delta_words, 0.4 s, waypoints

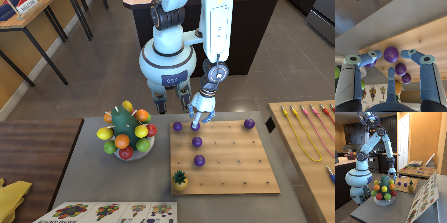R 87 599 394, -19 96 -18, 58 -4 -81, 50, tips 0 -34 146, 28 16 146, -28 17 146. Base. Camera 1426, -6 80 60, 100 7 0

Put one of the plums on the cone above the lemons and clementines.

R left 4 down 21 near 4 tipaway 0 open 3t500499501i501501501m498501501 B500500500
